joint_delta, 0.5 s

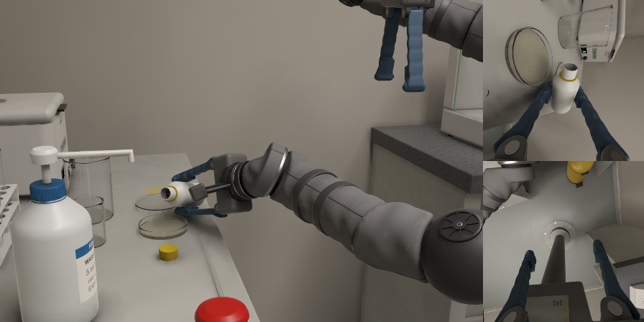R joints 111 34 -74 125 -104 126 -132, 327 -94 270, 0 0 -100, 7 -100 0, 124. L joints 59 13 -73 81 33 -36 -56, 701 -148 43, 67 -64 -37, 11 -41 90, 43. Camera 600 792 384, -1 -96 -28, -100 1 0

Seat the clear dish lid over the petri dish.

R489518454471456483478490 L566533425537487498399490
